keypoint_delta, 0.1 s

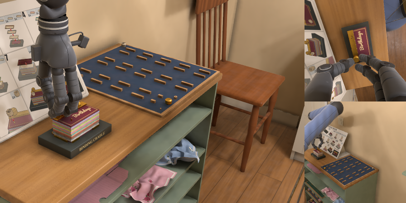R -183 453 811, 0 100 0, 66 0 -75, 6, tips 0 -14 175, 15 19 178, -15 10 176. Camera 1346, 3 46 89, 100 -7 0

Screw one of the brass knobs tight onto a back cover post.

R501502503510500500487500501t500506498i500491498m500500500
